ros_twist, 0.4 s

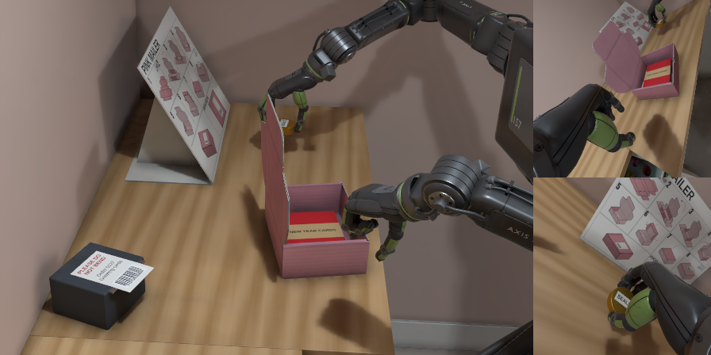R 486 -392 81, 5 -1 -100, 97 -22 5, 47, tips 16 14 124, 21 74 125, 4 78 126, -12 72 122, -28 72 109. L 458 240 176, 12 -18 -98, -54 82 -22, 26, tips 15 -18 125, 15 -75 125, 6 -43 74, -10 -40 66, -21 -39 59. Base. Camera 783 1279 872, -14 -87 -48, -99 14 3

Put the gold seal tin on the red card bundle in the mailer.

right_twist: {linear: {x: -0.015, y: 0.183, z: 0.033}, angular: {x: -0.01, y: -0.01, z: 0.04}}
right_gripper: {position: 0.032}
right_thumb: {thumb_x: 0.000, thumb_y: 0.000, thumb_z: 0.000}
right_index: {index_x: 0.000, index_y: 0.000, index_z: 0.000}
right_middle: {middle_x: 0.000, middle_y: 0.000, middle_z: 0.000}
right_ring: {ring_x: 0.000, ring_y: 0.000, ring_z: 0.000}
right_little: {little_x: 0.000, little_y: 0.000, little_z: 0.000}
left_twist: {linear: {x: 0.000, y: 0.000, z: 0.000}, angular: {x: 0.00, y: 0.00, z: 0.00}}
left_gripper: {position: 0.026}
left_thumb: {thumb_x: 0.000, thumb_y: 0.000, thumb_z: 0.000}
left_index: {index_x: 0.000, index_y: 0.000, index_z: 0.000}
left_middle: {middle_x: 0.000, middle_y: 0.000, middle_z: 0.000}
left_ring: {ring_x: 0.000, ring_y: 0.000, ring_z: 0.000}
left_little: {little_x: 0.000, little_y: 0.000, little_z: 0.000}
cmd_vel: {linear: {x: 0.000, y: 0.000}, angular: {z: 0.000}}
